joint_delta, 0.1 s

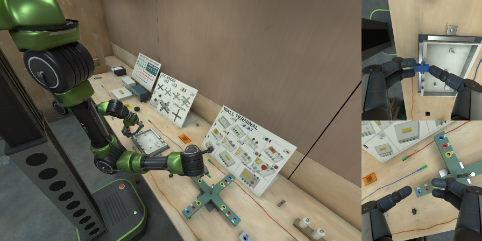R joints 52 2 109 60 -110 71, 444 -459 150, 47 1 -88, -31 -93 -18, 35, tips 0 -27 129, 12 26 131, -12 26 131. L joints -54 -18 122 -31 -78 -130, 306 2 72, 0 0 -100, 100 -6 0, 23, tips 0 21 129, 12 -19 130, -12 -19 130. Torso joints 695. Base. Camera 64 -772 780, 49 62 -61, 79 -61 2

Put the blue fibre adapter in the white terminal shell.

L438585403459472576497t500499500i500501500m500501500
